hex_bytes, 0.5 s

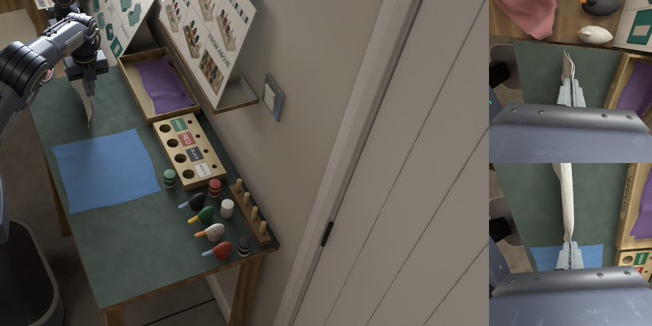R -310 1232 1255, 2 100 0, 90 -1 43, 2. L -383 1230 1410, 1 100 1, 90 -1 44, 3. Base. Camera 1362, 8 76 64, 99 -11 0

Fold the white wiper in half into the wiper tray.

7A3B6D76A7138037FDFE579CB6D7757187FA802F2E800800800
